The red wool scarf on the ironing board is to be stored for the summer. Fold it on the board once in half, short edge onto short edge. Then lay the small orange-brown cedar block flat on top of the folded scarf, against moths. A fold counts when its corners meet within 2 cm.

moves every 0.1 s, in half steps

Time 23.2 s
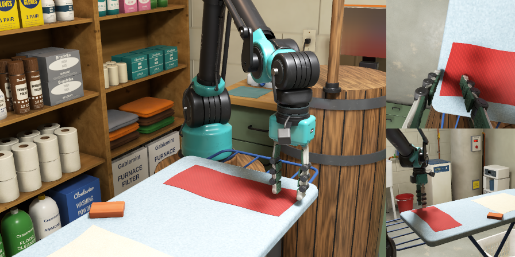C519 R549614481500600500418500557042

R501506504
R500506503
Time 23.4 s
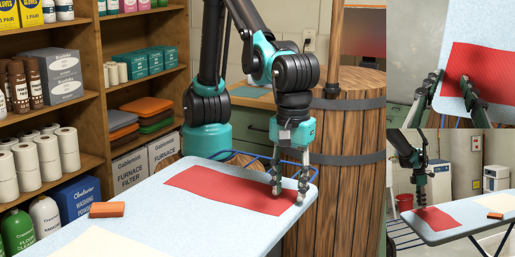C519 R549615481500600500418500557042

R499508501
R500508503
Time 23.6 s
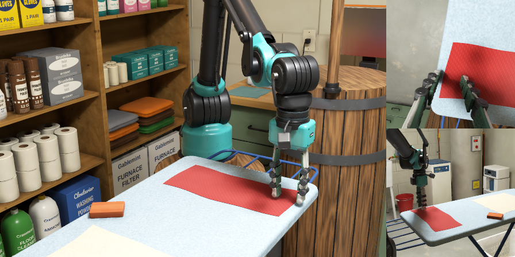C519 R549616481500600500418500557042

R500508503
R501506501
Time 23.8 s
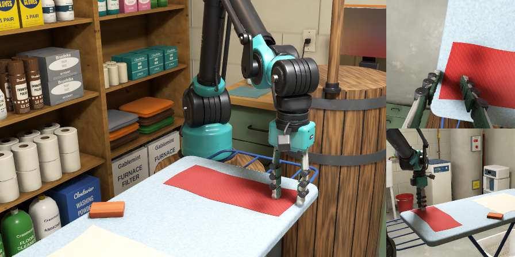C519 R549617481500600500418500557042

R501506501
R500498503
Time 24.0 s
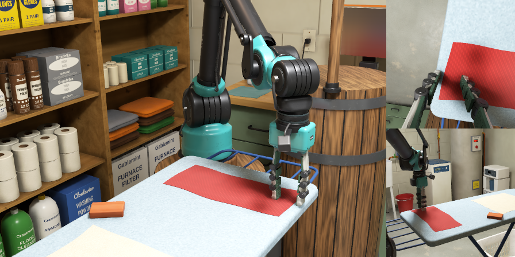C519 R549617481499600501418499557042

hold
hold
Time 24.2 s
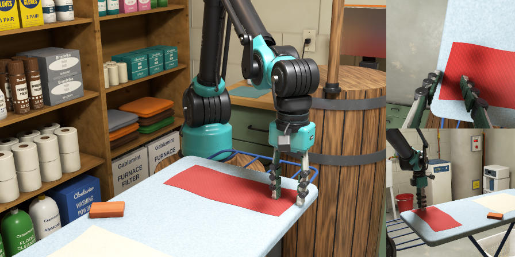C519 R549617481500600500418499557042

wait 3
R501500501
R501502501499500499493
R497502503
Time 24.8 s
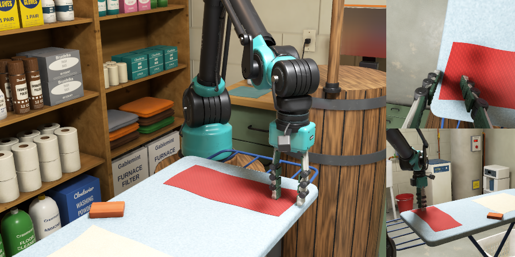C519 R549617481500600500418499558043

R493502507500500500485
R492502508
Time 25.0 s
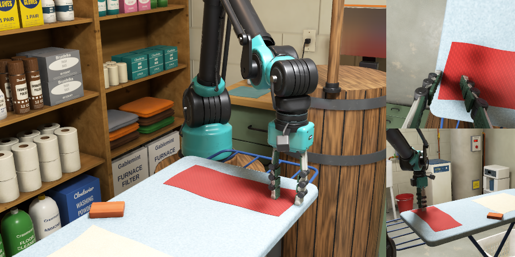C519 R548618482500600501418499558041

R493500507499500499479
R493502507
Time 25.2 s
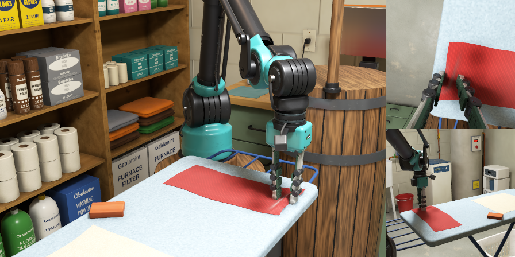C519 R547617482500600500418499558021

R493502507499500499490
R493502507500500500490
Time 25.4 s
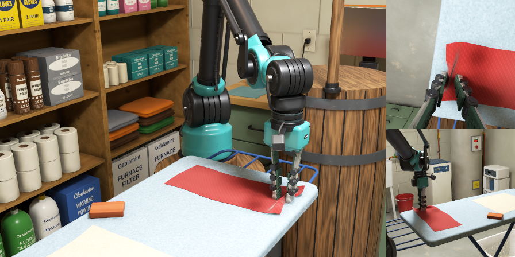C519 R546618483500600500418500558015

R493502507500498500492
R492502508500498500495
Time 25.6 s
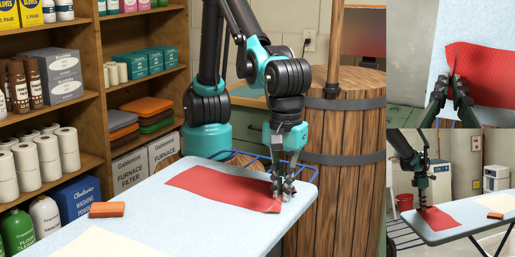C519 R546618483500600500418500558008

R493502507
R494502506
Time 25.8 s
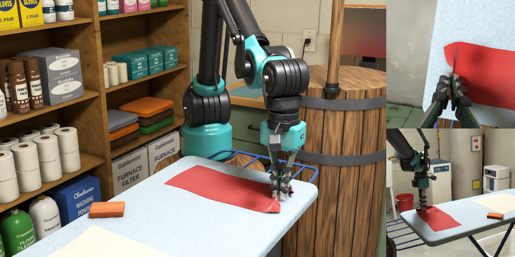C519 R545618484500600500418500557002

hold
hold
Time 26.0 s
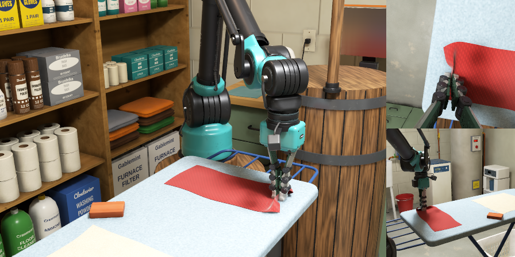C519 R544618484500600500418500557002

hold
hold
R494484506
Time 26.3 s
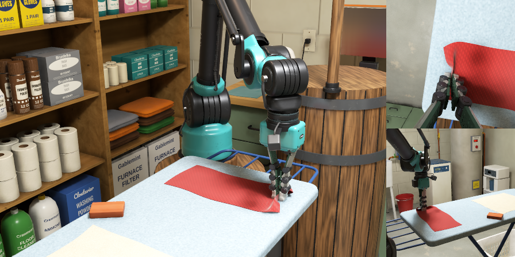C519 R544618484500600500418500557002

R487468513
R473456524499500499500
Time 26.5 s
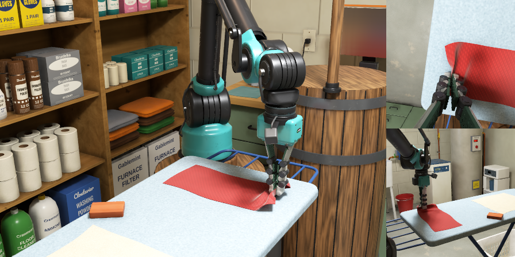C519 R542614486500600500418500557002

R459452533496500496500
R448464541493500493500
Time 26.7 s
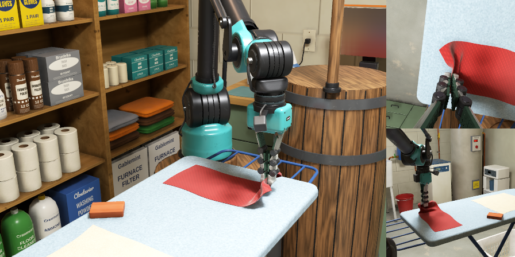C519 R539610488502600499418502557002

R441480545492500489500
R439490547489500486500
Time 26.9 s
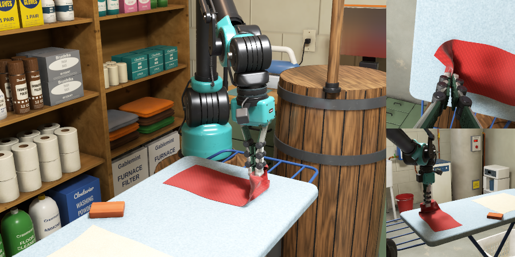C519 R532608493506600496418507557002

R439496550487502484500
R439500550486500483500
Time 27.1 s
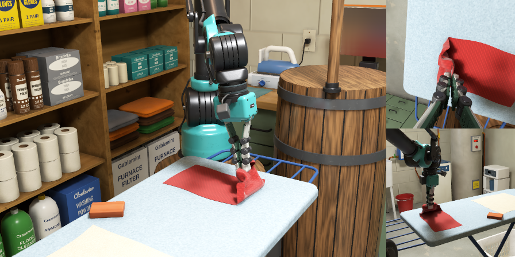C519 R524607500514598490419517557002

R439500547486500483500
R439500547486500483500
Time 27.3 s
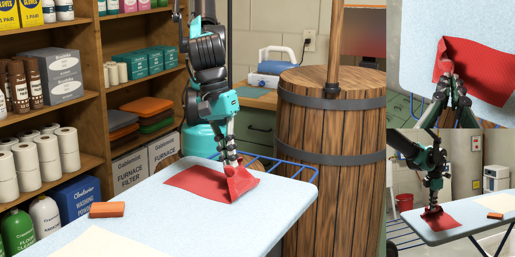C519 R519607503519597486420524556002

R439504547487500482500
R439508547489500486500
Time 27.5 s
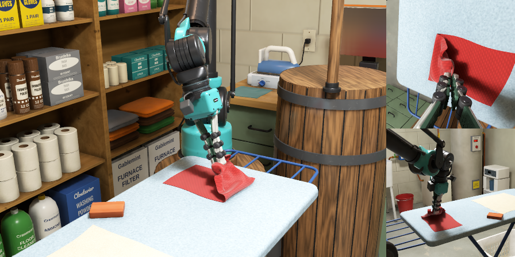C519 R512608508526595481422533554002

R441510545492500489500
R448514541493500493500
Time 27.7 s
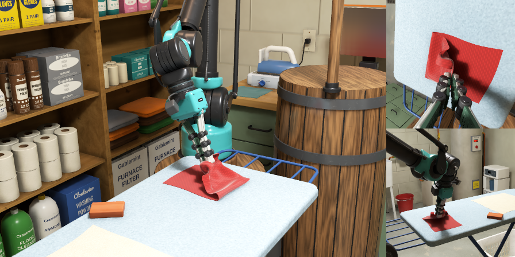C519 R504610514532592476425540552002

R455518534496500496500
R467518527
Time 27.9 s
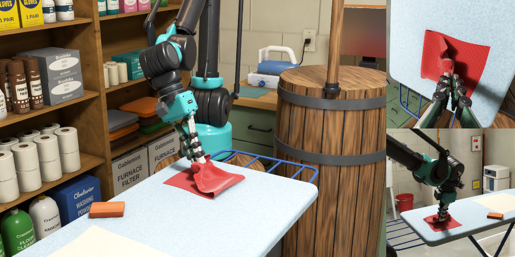C519 R499612518534591475425542552002

R476514518
R487508510
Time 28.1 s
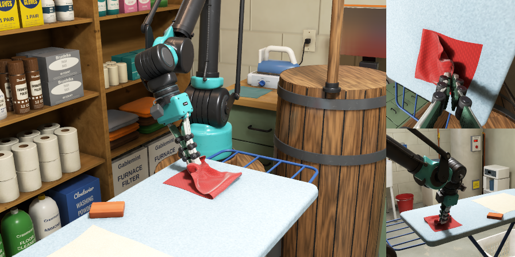C519 R497613520533591475425542552002

hold
hold
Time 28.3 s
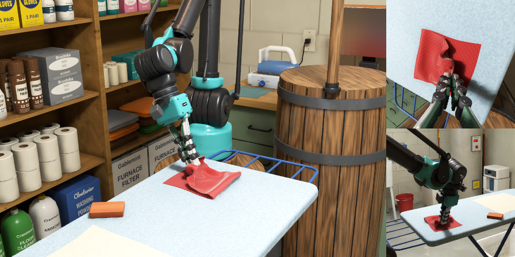C519 R497614520533591475425541552002

hold
hold
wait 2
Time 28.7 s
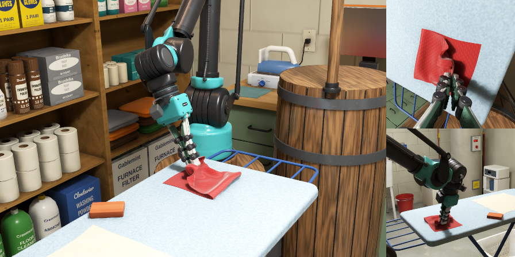C519 R497614520533591476425541552002

R501498499
hold
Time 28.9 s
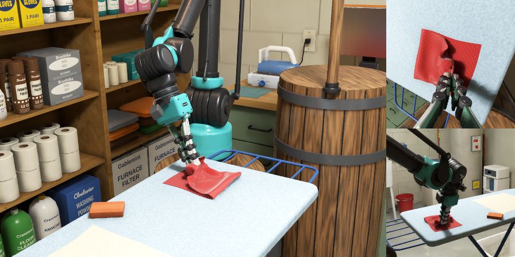C519 R497613519533591476425541552002

hold
R501498501
hold
R501498501500500500540
R501498501500500500540
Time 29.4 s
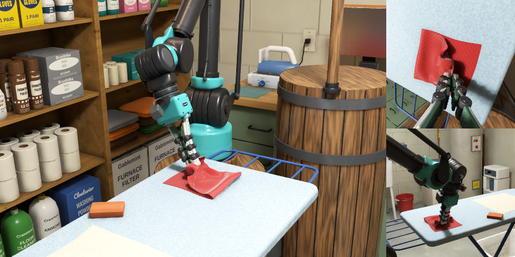C519 R497613519533591476425541552002

R501498501500500500540
R500498500500500500540
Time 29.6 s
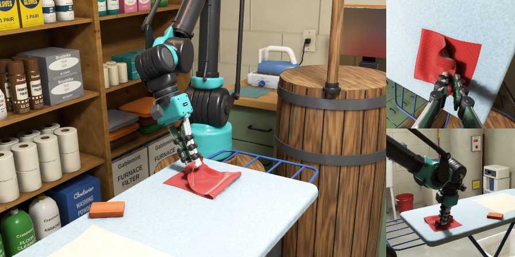C519 R497613519533591476425541552014

R500498500500500500540
R500498500500500500529
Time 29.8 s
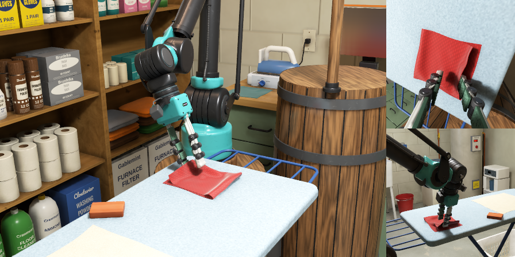C519 R497613519533591476425541552041

hold
hold
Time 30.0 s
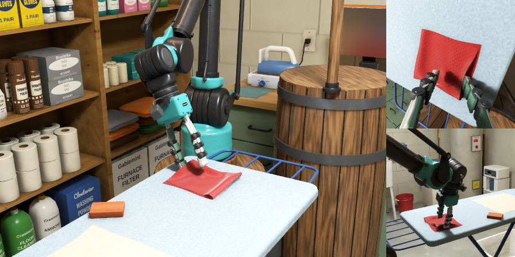C519 R497613519533591476425541552049

R501496501500500500525
R497484503501500501500
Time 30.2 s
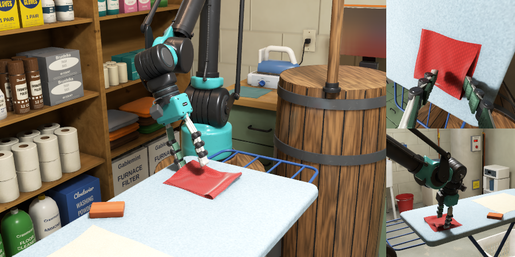C519 R497613519533591476425541552060

R494470503503500506500
R492460503510500513500
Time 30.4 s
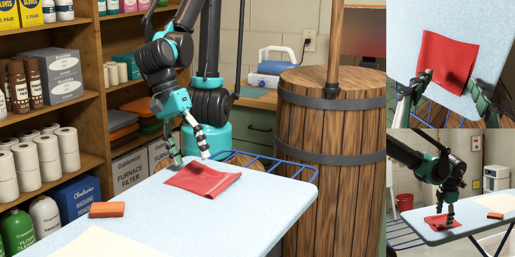C519 R496609520530593478424538553074

R489458500514500520500
R489460497517500523500
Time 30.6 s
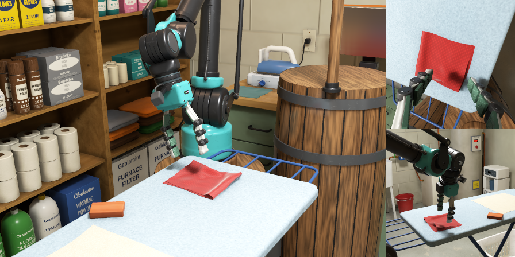C519 R495605520522596483421528555074

R489464494518500524500
R489466492517500525500
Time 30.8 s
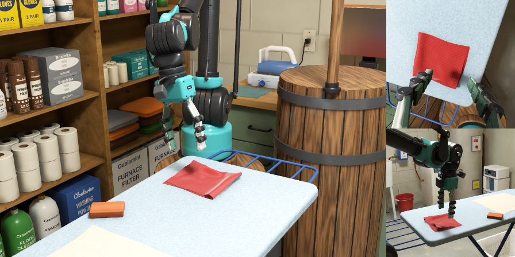C519 R493601519513599490419517556074

R489466489516500524500
R489468486513500518500
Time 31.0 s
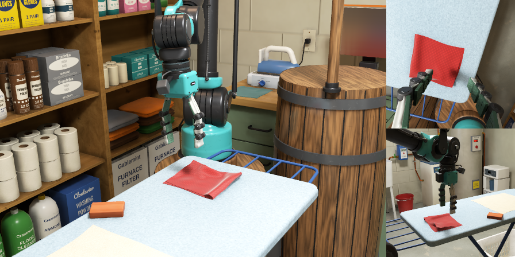C519 R492597517505600496418506557074

R492474486511500514500
R494484492
